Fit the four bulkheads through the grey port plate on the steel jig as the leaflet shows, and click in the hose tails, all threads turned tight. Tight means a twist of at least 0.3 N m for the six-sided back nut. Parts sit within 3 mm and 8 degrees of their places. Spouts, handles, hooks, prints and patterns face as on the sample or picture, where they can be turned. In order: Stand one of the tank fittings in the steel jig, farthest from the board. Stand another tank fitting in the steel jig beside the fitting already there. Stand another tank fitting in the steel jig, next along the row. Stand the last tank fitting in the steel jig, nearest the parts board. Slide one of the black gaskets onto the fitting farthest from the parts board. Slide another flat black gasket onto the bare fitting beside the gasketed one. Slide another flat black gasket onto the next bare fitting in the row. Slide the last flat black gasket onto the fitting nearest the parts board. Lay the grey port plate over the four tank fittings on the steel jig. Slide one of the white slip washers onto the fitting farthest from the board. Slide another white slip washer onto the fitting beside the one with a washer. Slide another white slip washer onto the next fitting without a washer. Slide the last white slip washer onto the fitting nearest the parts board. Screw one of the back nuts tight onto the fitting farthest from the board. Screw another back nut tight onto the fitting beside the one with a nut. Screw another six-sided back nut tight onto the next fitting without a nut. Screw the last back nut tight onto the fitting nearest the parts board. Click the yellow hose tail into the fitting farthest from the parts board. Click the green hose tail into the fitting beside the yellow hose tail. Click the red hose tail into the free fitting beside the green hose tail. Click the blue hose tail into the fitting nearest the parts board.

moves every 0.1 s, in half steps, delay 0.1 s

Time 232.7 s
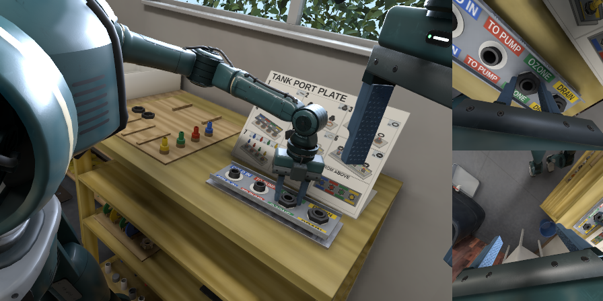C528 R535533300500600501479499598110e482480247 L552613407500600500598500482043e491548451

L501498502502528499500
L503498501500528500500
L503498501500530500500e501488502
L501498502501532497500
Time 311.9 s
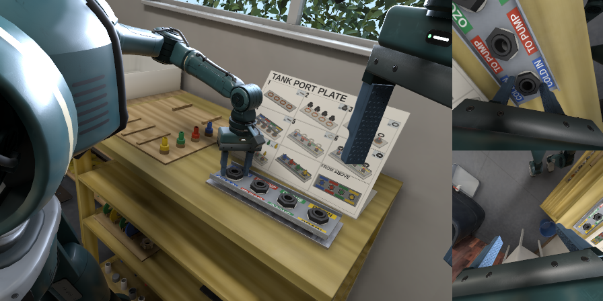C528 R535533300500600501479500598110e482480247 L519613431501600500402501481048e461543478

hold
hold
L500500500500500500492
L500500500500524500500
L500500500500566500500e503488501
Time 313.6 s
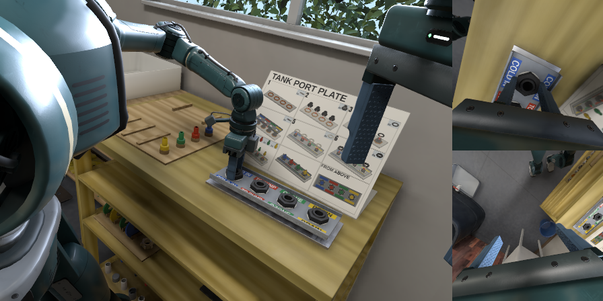C528 R535533300500600501479500598110e482480247 L519613431500600500549500587043e463539478

L500502500500610500500e504494498
L500502500499610498500
L500500500499592498500
L500500500499562498500
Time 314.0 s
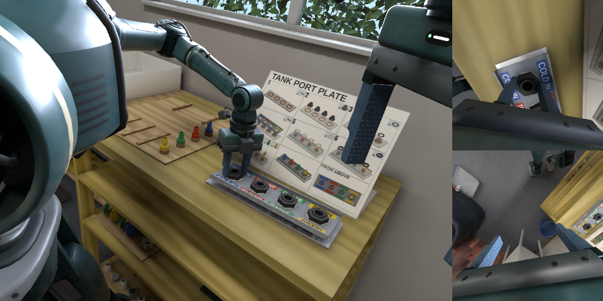C528 R535533300500600501479499598110e482480247 L519613431499600500596501528043e463538478

L499500498499538498500
L499500498499530498500
L499500498499528498500
L500500500499528498500e497492503
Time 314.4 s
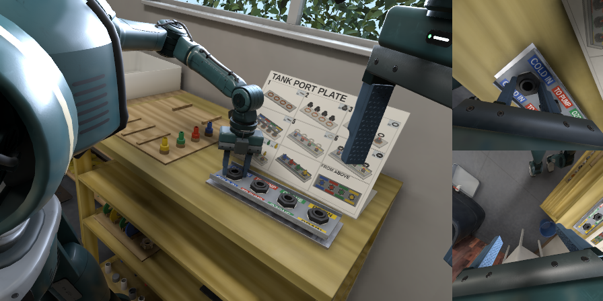C528 R535533300500600501479500598110e482480247 L519613431499600500600501499043e464538478

L500500500499530498500
L500500500499530498500
L499500498499528498500
L499500498499528498500
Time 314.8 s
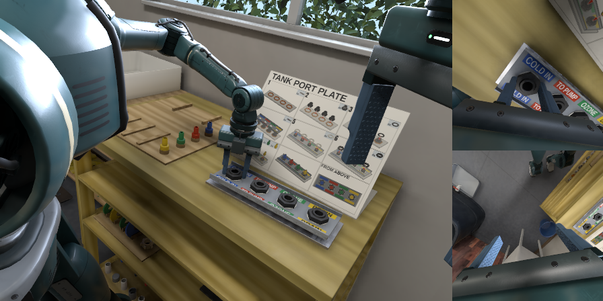C528 R535533300500600501479499598110e482480247 L519613431499600501598501478043e464537478

L499500498499530498500
L500500500497532499500
L500500500497528499500
L500500500500496500500
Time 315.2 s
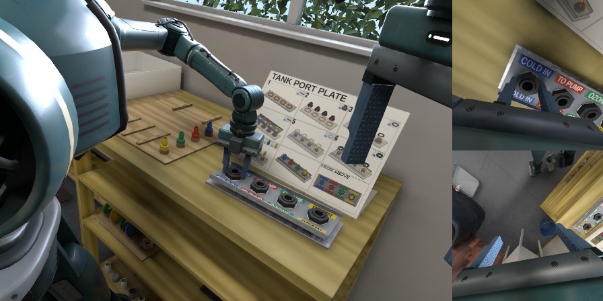C528 R535533300500600501479499598110e482480247 L519613431499600500592501460043e464537478

hold
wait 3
L500500500500502500500
L500500500500508500500
L500500500500510500500
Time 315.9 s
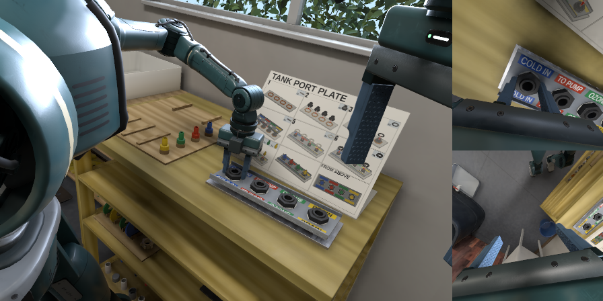C528 R535533300500600501479500598110e482480247 L519613431499600500592501462043e464537478

hold
hold
L500500500500506500512
hold
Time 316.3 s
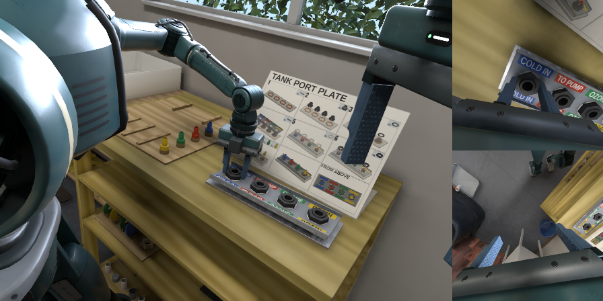C528 R535533300500600501479499598110e482480247 L519613431499600500592501460043e464537478

hold
hold
L500496500
L500476500500496500500
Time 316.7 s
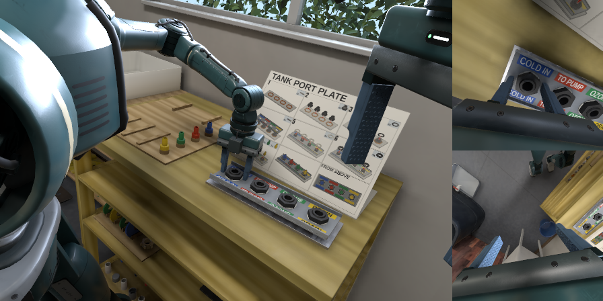C528 R535533300500600501479499598110e482480247 L519613431499600500591501458055e464537478

L498456501500484500500
L486452508499452498500
L470460517502420499473
L454478524500404500500e449486524
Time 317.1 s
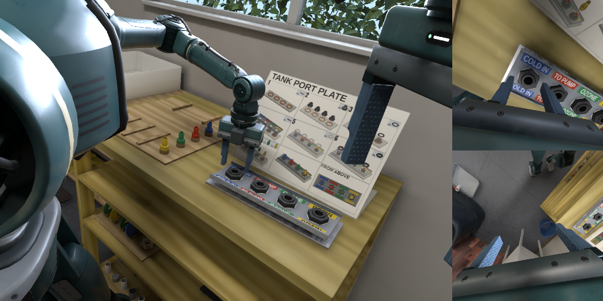C528 R535533300500600501479499598110e482480247 L518606432500600500596501472055e462535479

L447492529500400500500
L442500531500398500500
L442500531500400500500
L442500531500400500500
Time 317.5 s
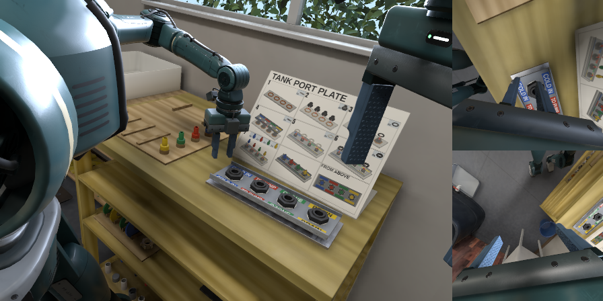C528 R535533300500600501479499598110e482480247 L507603438500600501591500542028e450533484

L444500531500400500500
L444500531500400500500
L444500532500400500500
L442500533499400498500
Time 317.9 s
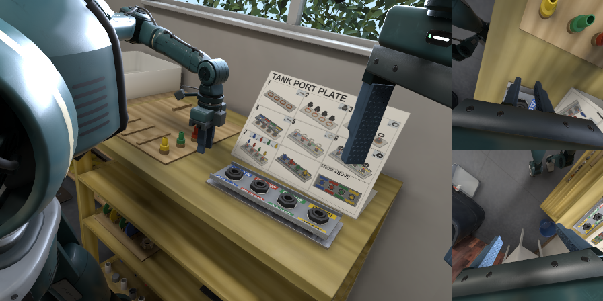C528 R535533300500600501479499598110e482480247 L495603444500600500540500592028e435534487

L442502531500400500500
L442500531500400500500
L444500532500400500500
L442500533500400500500
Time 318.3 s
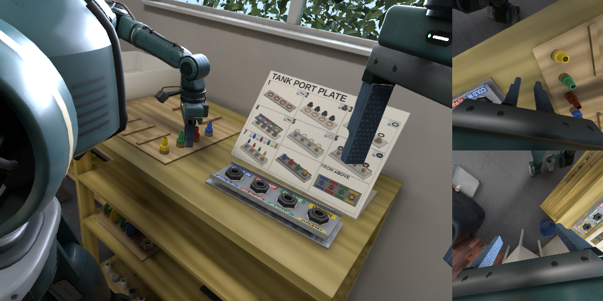C528 R535533300500600501479499598110e482480247 L483603451500600500469500595028e419532487

Re499500498 L442500531500410500500e423492483
L445500530500444500500
L454502524500478500500
L471502514
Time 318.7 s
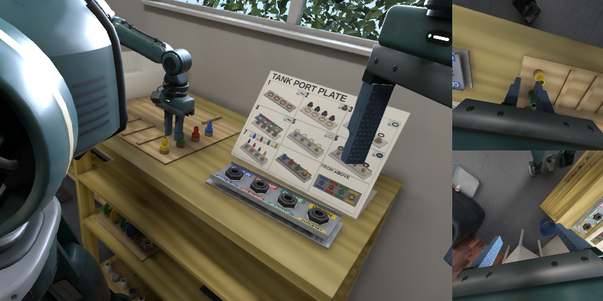C528 R535533300500600501479499598110e482480247 L472603458500600500421500561028e403530484

L489502505
L500500500
hold
L501502502
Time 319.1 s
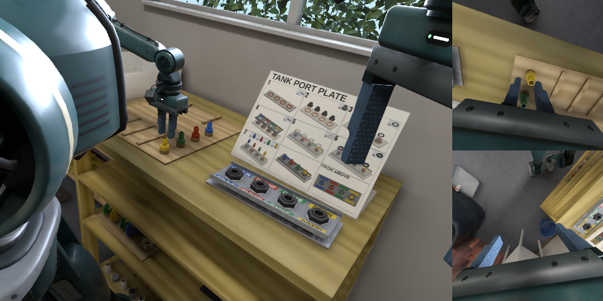C528 R535533300500600501479499598110e482480247 L468603459500600500420500560028e399530482

L495520509
L490538517
L493542514
L496534506
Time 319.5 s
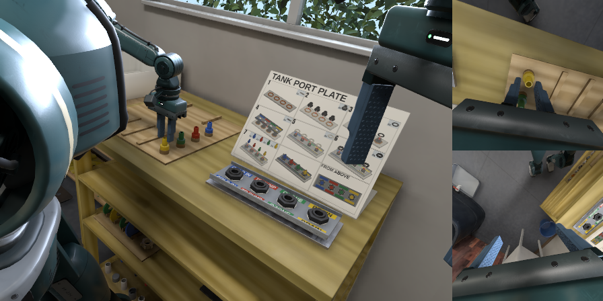C528 R535533300500600501479499598110e482480247 L467609462500600500420500559028e399529482

L500520500
hold
hold
L500500500500500500479
hold
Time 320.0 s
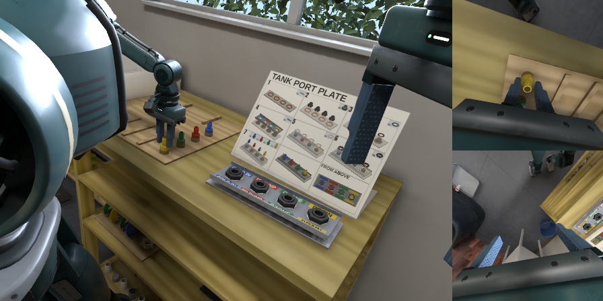C528 R535533300500600501479500598110e482480247 L467612462500600500420500560028e400529482

hold
hold
hold
hold
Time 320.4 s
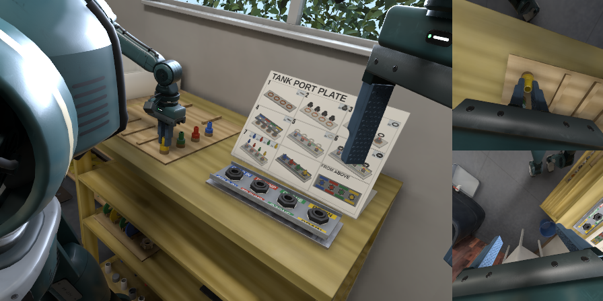C528 R535533300500600501479500598110e482480247 L467612462500600500420500559014e400529482

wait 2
L500482500
L502460499
L507432495
L517418488
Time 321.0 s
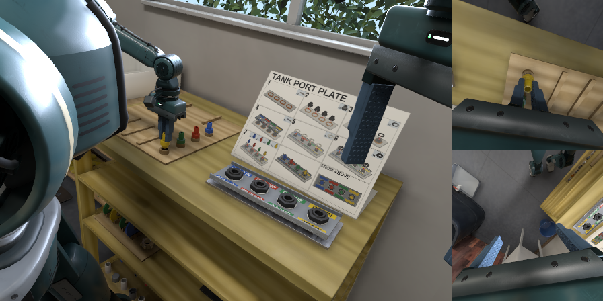C528 R535533300500600501479500598110e482480247 L467607462500600500420500560014e398529482

L548440469
L578474449
L594496440498500501500
L595500438
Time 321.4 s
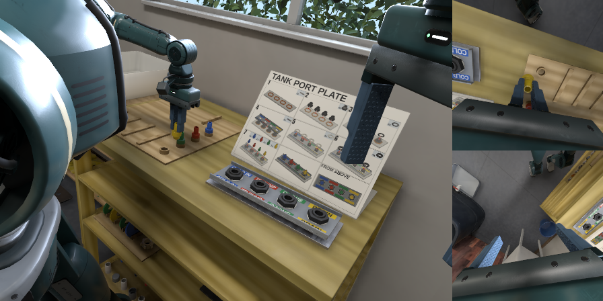C528 R535533300500600500479500598110e482480247 L478596454499600501420499560014e407530485

Re500500500 L593500437499500498500e629506508
L593500438
L594500440
L593500438
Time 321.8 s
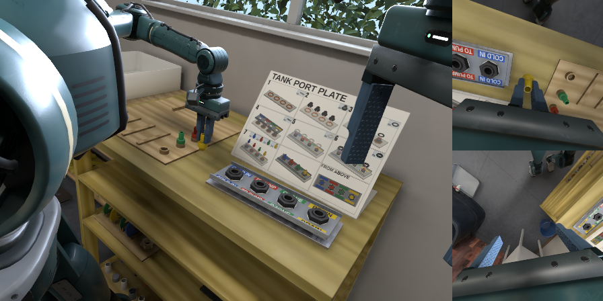C528 R535533300500600500479500598110e482480247 L498596441500600501420499560014e435532487

L593500438
L593500438
L591500439
L591500439e595498447
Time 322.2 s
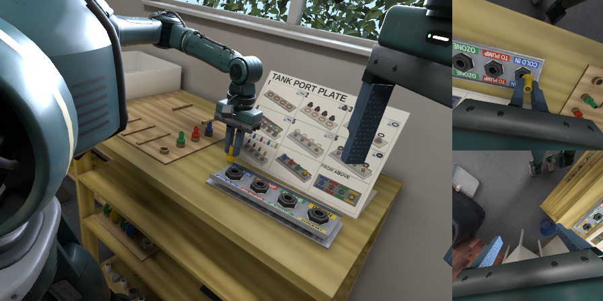C528 R535533300500600500479500598110e482480247 L517596429499600501420499560014e460533480

L591500439
L594500440499500498500
L592500441
L592500441
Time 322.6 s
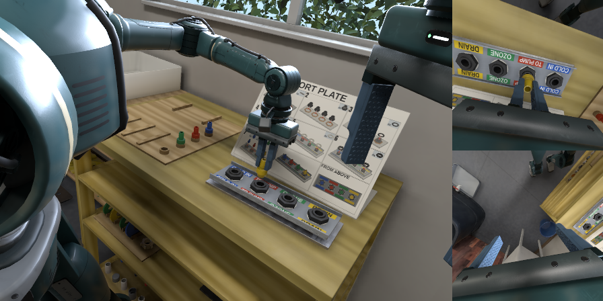C528 R535533300500600500479500598110e482480247 L537596416499600500420499560014e479534468

L592500441
L592500441
L592502441
L588506445
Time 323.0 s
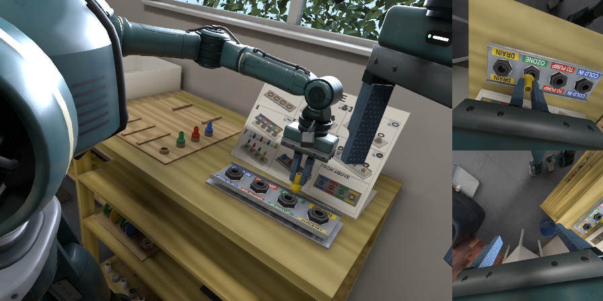C528 R535533300500600500479500598110e482480247 L556596403499600500420499560014e494535450

L565520459
L540532476
L518526492
hold
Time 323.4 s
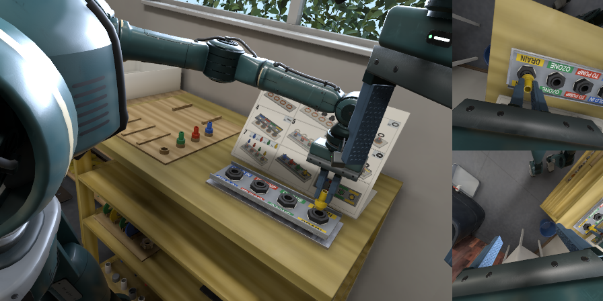C528 R535533300500600500479500598110e482480247 L568600395500600500420500560014e502538431

hold
hold
L501502502
L501508502
L501512502
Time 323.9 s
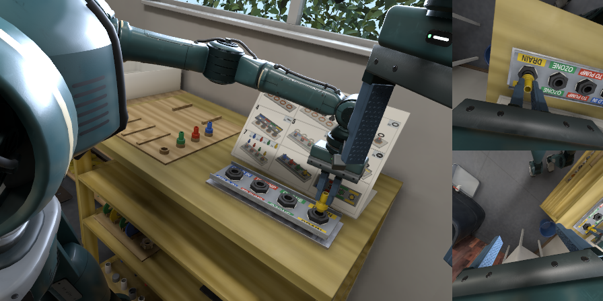C528 R535533300500600501479500598110e482480247 L568601395500600500420500560014e502539430

L498512501
L498512501
L501512502
L501512502e503498497
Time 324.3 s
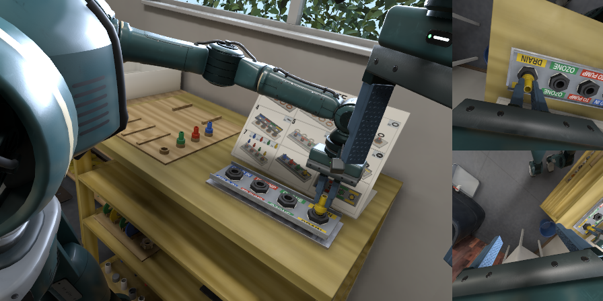C528 R535533300500600501479499598110e482480247 L568603395500600500420500560014e502540430

L500514500
L500518500
L500522500
L500526500
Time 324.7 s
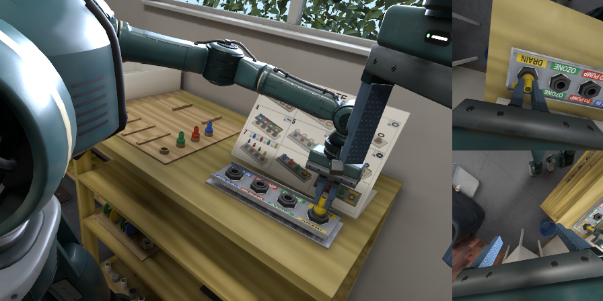C528 R535533300500600501479499598110e482480247 L568604395501600500420500560014e502539430

L500528500
L500532500
L498536501
L498540501
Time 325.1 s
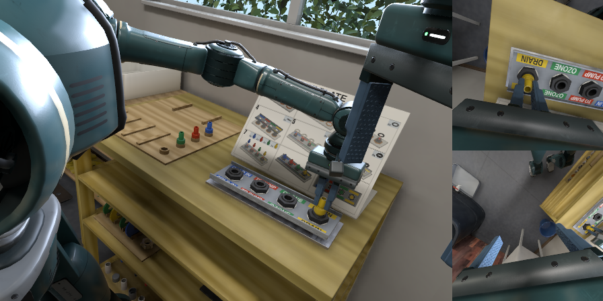C528 R535533300500600501479500598110e482480247 L569605395501600500420500560014e502540429

L498546501
L500550500
L498554501
L498554501
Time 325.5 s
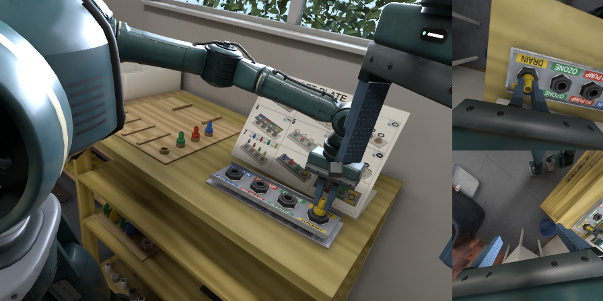C528 R534532300501600501479500598110e482480247 L569605395501600500420501559014e502541429

L504504500
L503504501
hold
hold
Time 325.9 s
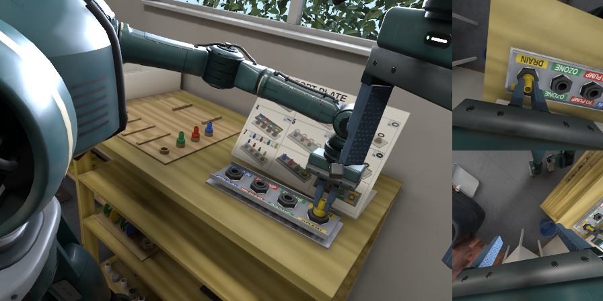C528 R535533300500600501479499598110e482480247 L569606395500600500420500560014e502541429

hold
hold
L500500500
L498498501
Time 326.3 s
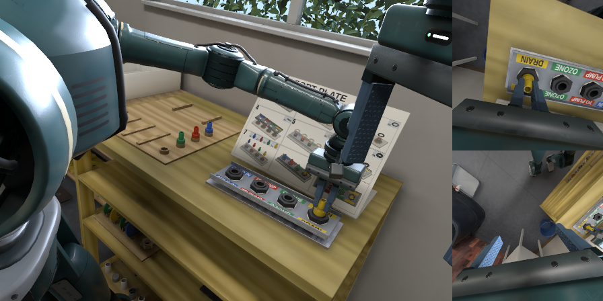C528 R535533300500600501479500598110e482480247 L569606395500600500420500560014e502541429

R500502500 L500496500
hold
hold
hold
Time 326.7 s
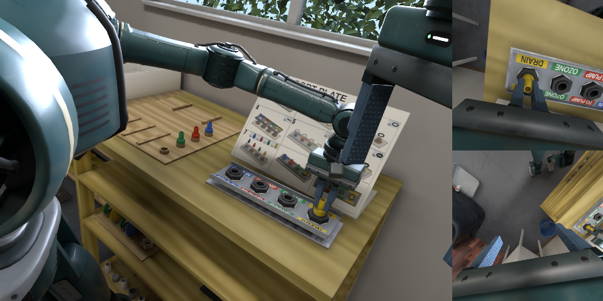C528 R535533300500600501479500598110e482480247 L569606395500600500420500560014e502541429

L500500500
L500502500500500500512
hold
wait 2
L500496500
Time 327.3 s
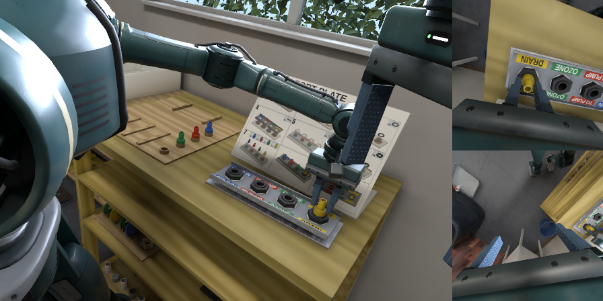C528 R535533300500600501479500598110e482480247 L569606395501600500420500560026e502541429

L500474500
L495450504
L475448522
L449460544500500500503
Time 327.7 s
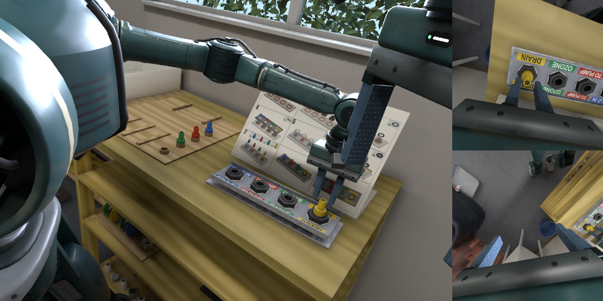C528 R535533300500600501479499598110e482480247 L568599396501600500420500560026e502538431

L431482562e455482604
L421498571
L416508573
L416510573
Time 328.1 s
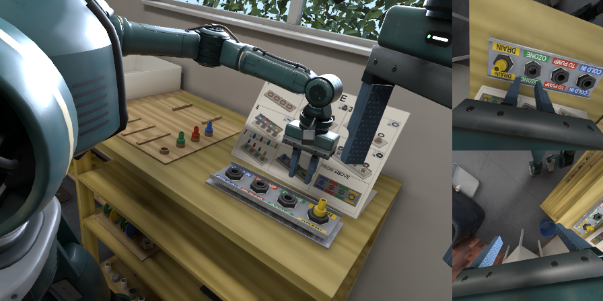C528 R535533300500600501479499598110e482480247 L553596409501600500420501560029e493535451

L416508573
L416508573
L416508573e417492570
L416510573
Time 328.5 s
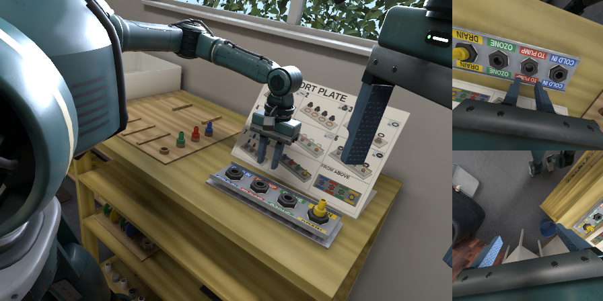C528 R535533300500600501479499598110e482480247 L536597424501600500420501560029e478535469

L416508573
L416508573
L417508575
L417508575501500502500
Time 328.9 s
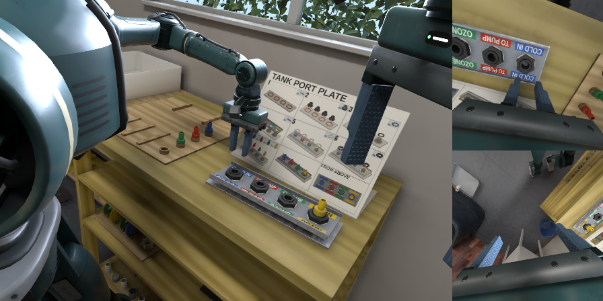C528 R535533300500600501479499598110e482480247 L518599439501600500420501560029e458534481

L416508573
L416508573
L416508573
L416508573501500502500
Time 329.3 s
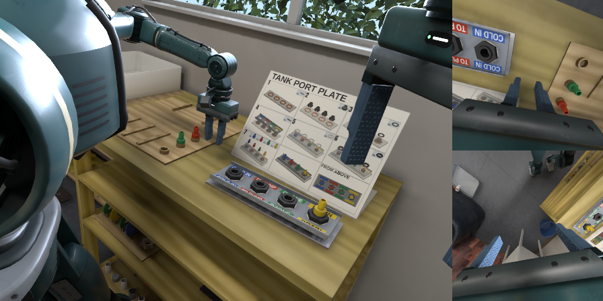C528 R535533300500600501479499598110e482480247 L501601455501600500420501560029e436533487

L416508573
L420506571
L432506560
L451506543
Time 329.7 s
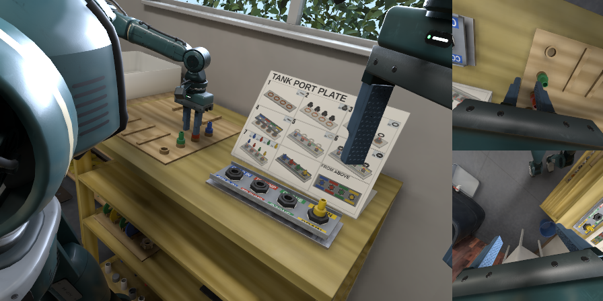C528 R535533300500600501479499598110e482480247 L484602470500600500420500560029e414531486

L473506523
L491502508
hold
hold
hold
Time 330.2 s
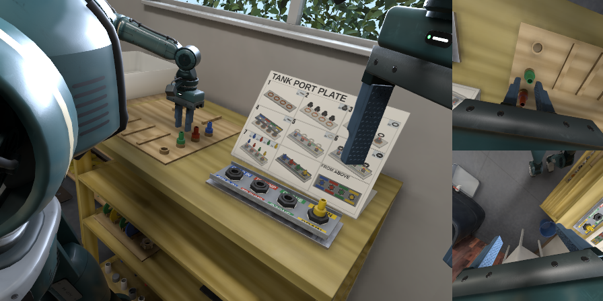C528 R535533300500600501479499598110e482480247 L479603474500600500420500560029e406529484

L498520505
L495540509
L494546507
L497536503
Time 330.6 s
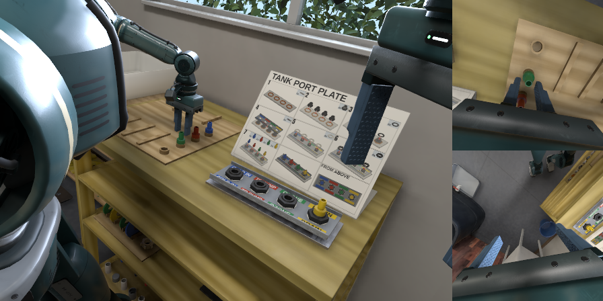C528 R535533300500600501479500598110e482480247 L478608475500600500420500559029e407530485

L498520501
hold
L500500500
L500500500502500499478
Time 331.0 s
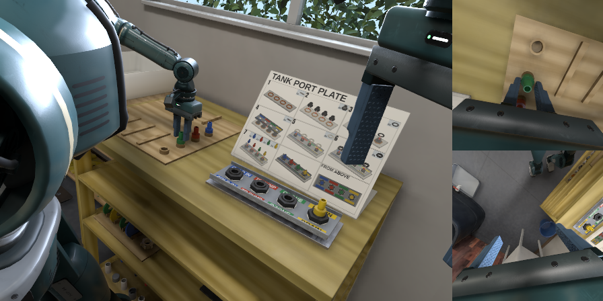C528 R535533300500600501479500598110e482480247 L478612475500600500420500559029e408530485

hold
L500500500
hold
hold
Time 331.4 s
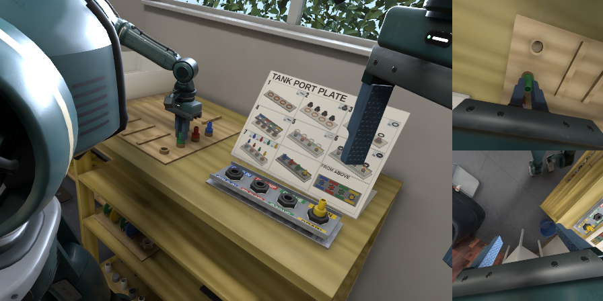C528 R535533300500600501479499598110e482480247 L478612475500600500420500559015e408530485

hold
L500480500
L502458499
L508432492e488502498
L518420481e501504502
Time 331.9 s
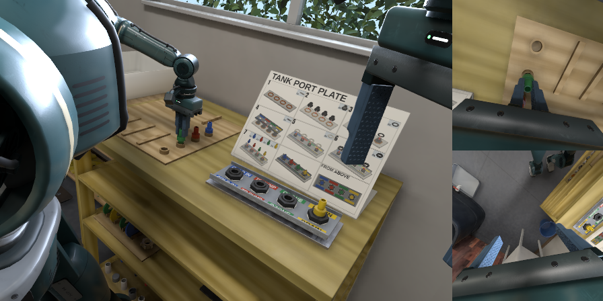C528 R535533300500600501479500598110e482480247 L478608475501600500420500559015e406529485

L544440460498500501500
L569474438
L585496424
L586502422
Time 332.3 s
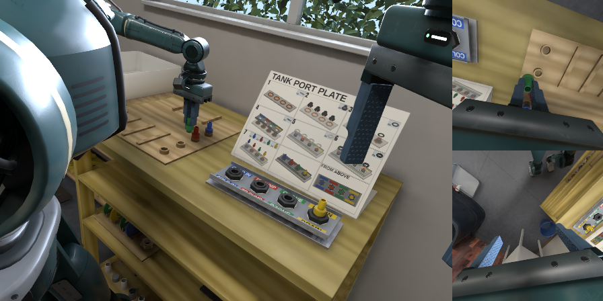C528 R535533300500600501479500598110e482480247 L486596468500600500420500560015e414531486

L584502423e614506501
L584500423e614500493
L585500424
L584502423
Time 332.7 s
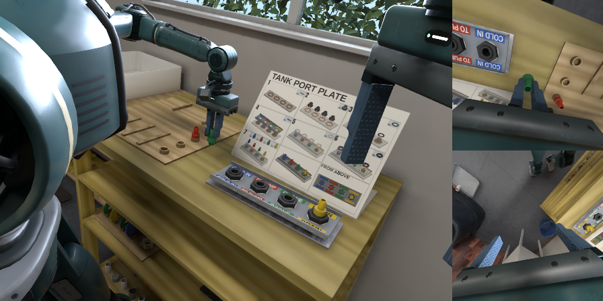C528 R535533300500600500479500598110e482480247 L504596451500600500420500560015e438532487

L584500423
L583500423
L583500425
L583500425e592500445
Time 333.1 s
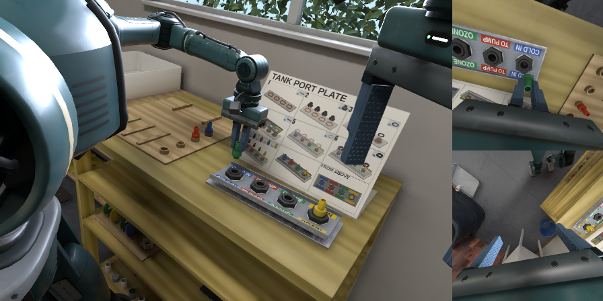C528 R535533300500600500479500598110e482480247 L521596435499600501420499560015e461534480

L583500423e587498439
L584500423499500498500e587502428
L583502423e580508422
L579506429e569506423
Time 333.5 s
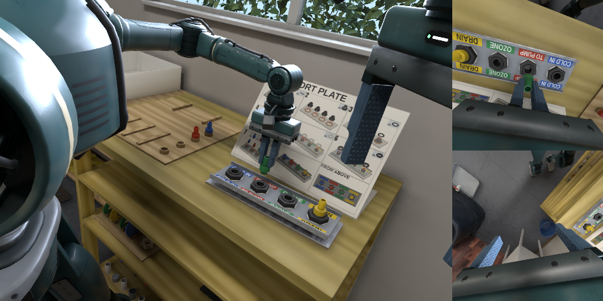C528 R535533300500600500479500598110e482480247 L539596419499600501420499559015e481535466

L560520446
L536532467
L516526487
hold
